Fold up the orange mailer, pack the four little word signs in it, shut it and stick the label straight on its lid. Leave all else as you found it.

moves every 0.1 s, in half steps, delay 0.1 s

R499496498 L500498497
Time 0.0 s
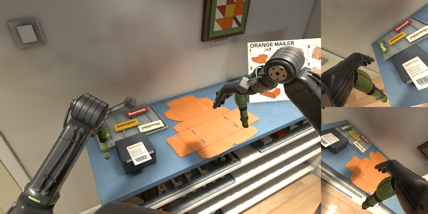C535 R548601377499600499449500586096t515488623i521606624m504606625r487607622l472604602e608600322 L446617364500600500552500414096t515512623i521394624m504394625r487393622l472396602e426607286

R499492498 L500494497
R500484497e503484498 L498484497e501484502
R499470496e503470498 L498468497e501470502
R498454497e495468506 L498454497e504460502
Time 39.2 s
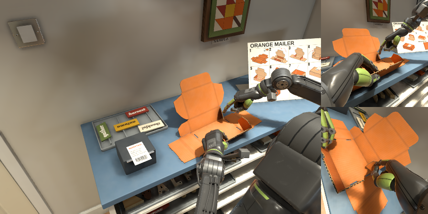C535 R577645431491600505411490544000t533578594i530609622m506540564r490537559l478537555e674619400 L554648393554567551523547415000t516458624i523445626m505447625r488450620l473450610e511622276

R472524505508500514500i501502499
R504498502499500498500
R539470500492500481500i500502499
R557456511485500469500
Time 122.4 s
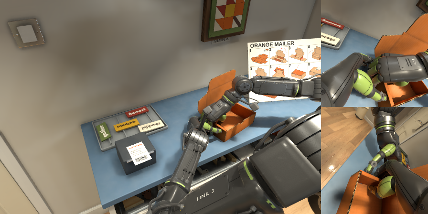C535 R546652413493600507409497460007t514532624i521552625m504555624r487559620l473564609e646605414 L542644415571550550562492422096t516510623i521394624m504394625r487393622l472396602e498616300

L499482496
L498472497t503499500
L498468497500496500500
Rt504510498i499497499m501495498r500501501 L504472495500484500500t499501500e514516492
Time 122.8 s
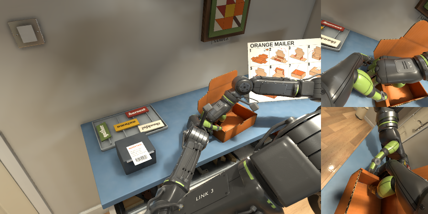C535 R546652413493600507409496460006t515533624i521553625m504555624r487559620l473564609e646605414 L541639414570550551563492422096t518508623i521394624m504394625r487393622l472396602e497615299

L507482493500474500500t497503500e540538487
L509490499500480500500t497503500
L511496505500492500500
L509500506t499501500
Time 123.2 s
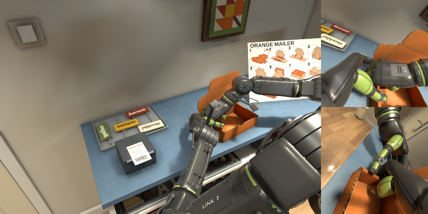C535 R546651413493600507408496460006t515534624i521553625m504555625r487560621l473564609e646605414 L542637414563550560572491431096t516512623i521394624m504394625r487393622l472396602e503621298

hold
hold
hold
hold
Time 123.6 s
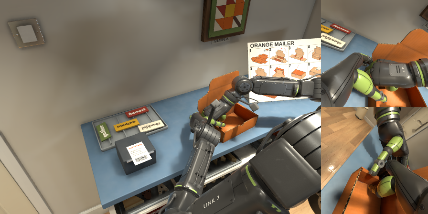C535 R546651413493600507408496460006t515534624i521553625m504555625r487560621l473564609e646605414 L542637415563550560572491431096t515512623i521394624m504394625r487393622l472396602e503622298

hold
L500498497
hold
hold
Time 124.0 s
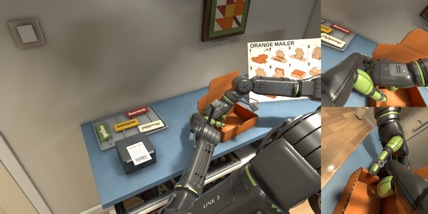C535 R546651413493600507408496460006t515534624i521553625m504555625r487560621l473564609e646605414 L542637415563550560572491431096t515512623i521394624m504394625r487393622l472396602e503621298

hold
hold
hold
hold
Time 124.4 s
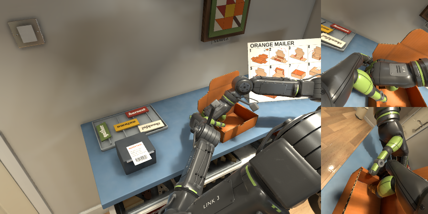C535 R546651413493600507408496460006t515534624i521553625m504555625r487560621l473564609e646605414 L542637415563550560572491431096t515512623i521394624m504394625r487393622l472396602e503621298

hold
Rt502509498r500499500
hold
hold
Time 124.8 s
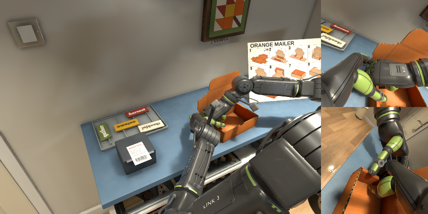C535 R546651413493600507408496460006t515534624i521553625m504555625r487560621l473564609e646605414 L542637415563550560572491431096t515512623i521394624m504394625r487393622l472396602e503621298

hold
hold
hold
hold
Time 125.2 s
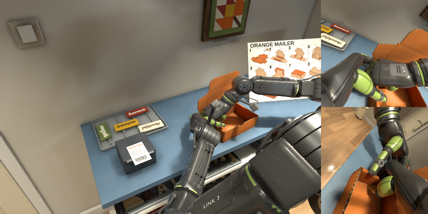C535 R546651413493600507408496460006t515534624i521553625m504555625r487559621l473564609e646605414 L542637415563550560572491431096t515512623i521394624m504394625r487393622l472396602e503621298

hold
hold
hold
hold
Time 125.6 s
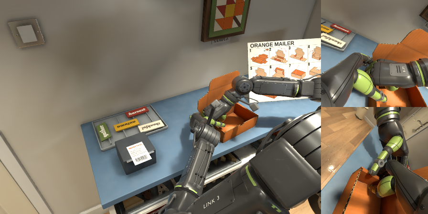C535 R546651413493600507408496460006t515534624i521553625m504555625r487559621l473564609e646605414 L542637415563550560572491431096t515512623i521394624m504394625r487393622l472396602e503621298

L502508499500506500500
L500514500500512500500
L497516500
L500514500
